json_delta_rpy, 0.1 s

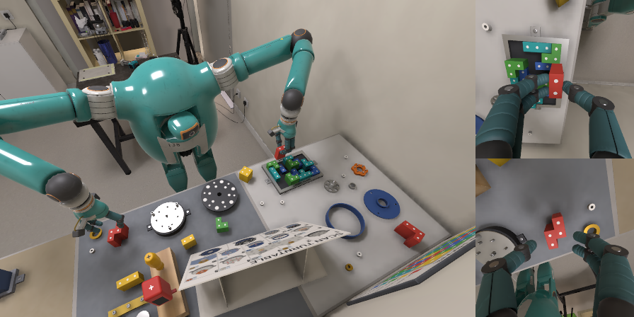R 375 -330 106, 1 -1 -100, -35 -94 1, 56, tips 0 -37 145, 12 36 146, -12 36 146. L 329 365 129, 0 -1 -100, -100 -2 0, 17, tips 0 19 145, 12 -15 146, -12 -15 147. Base. Camera 818 -41 787, -60 25 -76, 40 91 -2

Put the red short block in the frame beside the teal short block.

{"left": {"position": {"x": -0.2, "y": 0.9, "z": -4.9}, "rotation": {"roll": 0.2, "pitch": 0.0, "yaw": -0.2}, "grip": 0.02}}
